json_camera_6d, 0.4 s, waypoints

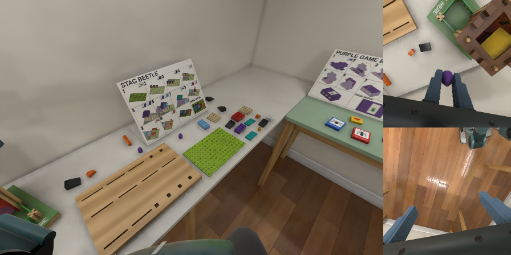R 438 196 231, 0 74 67, -96 -18 20, 110. L -535 44 447, 0 74 67, -99 8 -9, 19. Base. Camera 581, 0 -75 -66
{"right": {"position": [0.438, 0.196, 0.231], "rotation": [-0.267, 0.644, -0.717, -0.964, -0.181, 0.196], "gripper": 0.110}, "left": {"position": [-0.535, 0.044, 0.447], "rotation": [0.115, 0.668, -0.735, -0.993, 0.076, -0.086], "gripper": 0.019}, "base": [0.000, 0.000, 0.000]}

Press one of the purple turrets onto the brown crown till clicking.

{"right": {"position": [0.439, 0.195, 0.231], "rotation": [-0.267, 0.645, -0.716, -0.964, -0.181, 0.197], "gripper": 0.110}, "left": {"position": [-0.549, 0.092, 0.400], "rotation": [0.113, 0.659, -0.743, -0.994, 0.077, -0.083], "gripper": 0.000}, "base": [0.000, 0.000, 0.000]}
